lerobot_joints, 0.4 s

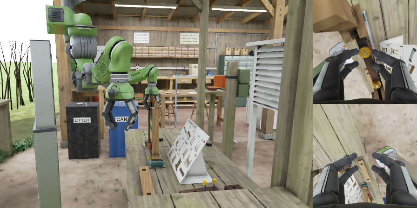R joints 83 8 86 21 117 152 -115, 139 -676 1138, 1 0 -100, -85 53 -1, 34, tips 19 -25 147, 18 25 147, -18 24 146, -18 -25 147. L joints -12 7 62 38 128 137 -75, 564 98 1029, 0 1 -100, 82 -57 0, 29, tips 18 23 146, 18 -22 145, -18 -24 146, -18 24 147. Torso joints 832. Base. Camera -75 -1495 1364, 38 91 -18, 92 -39 1
{"right_j1.pos": 83.5, "right_j2.pos": 7.7, "right_j3.pos": 85.8, "right_j4.pos": 20.8, "right_j5.pos": 117.1, "right_j6.pos": 152.1, "right_j7.pos": -114.6, "right_grip.pos": 27, "right_thumb_x.pos": 18.8, "right_thumb_y.pos": -25.2, "right_thumb_z.pos": 146.6, "right_index_x.pos": 18.4, "right_index_y.pos": 25.0, "right_index_z.pos": 146.7, "right_middle_x.pos": -18.4, "right_middle_y.pos": 24.4, "right_middle_z.pos": 146.3, "right_ring_x.pos": -18.4, "right_ring_y.pos": -24.8, "right_ring_z.pos": 146.7, "left_j1.pos": -11.6, "left_j2.pos": 7.3, "left_j3.pos": 61.8, "left_j4.pos": 38.2, "left_j5.pos": 127.9, "left_j6.pos": 137.1, "left_j7.pos": -75.4, "left_grip.pos": 23, "left_thumb_x.pos": 17.9, "left_thumb_y.pos": 23.4, "left_thumb_z.pos": 145.7, "left_index_x.pos": 18.4, "left_index_y.pos": -22.0, "left_index_z.pos": 145.0, "left_middle_x.pos": -18.4, "left_middle_y.pos": -23.8, "left_middle_z.pos": 146.4, "left_ring_x.pos": -18.4, "left_ring_y.pos": 23.8, "left_ring_z.pos": 146.6, "t1.pos": 831.9, "forward.pos": 0.0, "left.pos": 0.0, "turn_left.pos": 0.0}

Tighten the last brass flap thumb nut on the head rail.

{"right_j1.pos": 83.5, "right_j2.pos": 7.7, "right_j3.pos": 85.9, "right_j4.pos": 20.7, "right_j5.pos": 117.1, "right_j6.pos": 152.1, "right_j7.pos": -114.7, "right_grip.pos": 27, "right_thumb_x.pos": 18.8, "right_thumb_y.pos": -25.2, "right_thumb_z.pos": 146.6, "right_index_x.pos": 18.4, "right_index_y.pos": 25.5, "right_index_z.pos": 146.5, "right_middle_x.pos": -18.4, "right_middle_y.pos": 24.7, "right_middle_z.pos": 146.4, "right_ring_x.pos": -18.4, "right_ring_y.pos": -24.3, "right_ring_z.pos": 146.8, "left_j1.pos": -11.5, "left_j2.pos": 13.5, "left_j3.pos": 50.8, "left_j4.pos": 45.1, "left_j5.pos": 125.6, "left_j6.pos": 140.7, "left_j7.pos": -32.8, "left_grip.pos": 26, "left_thumb_x.pos": 17.9, "left_thumb_y.pos": 25.0, "left_thumb_z.pos": 146.7, "left_index_x.pos": 18.4, "left_index_y.pos": -24.4, "left_index_z.pos": 146.2, "left_middle_x.pos": -18.4, "left_middle_y.pos": -24.7, "left_middle_z.pos": 146.4, "left_ring_x.pos": -18.4, "left_ring_y.pos": 24.7, "left_ring_z.pos": 146.5, "t1.pos": 831.8, "forward.pos": 0.0, "left.pos": 0.0, "turn_left.pos": 0.0}
